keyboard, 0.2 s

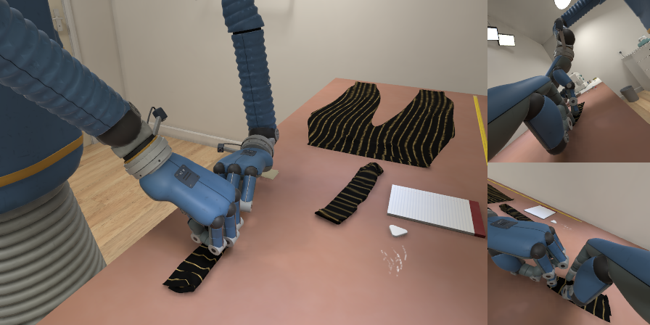R -61 491 601, 6 98 20, 92 2 -39, 6, tips 26 52 198, 29 98 200, 11 70 118, -18 65 105. L -48 500 647, -18 74 -65, 20 67 71, 0, tips 37 -71 128, 33 -70 196, 10 -70 120, -19 -65 107. Camera 521, 0 46 89, 100 0 0

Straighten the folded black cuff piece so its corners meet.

R> a1 r5 s3 middle 0 0 1 L> index 0 2 -1
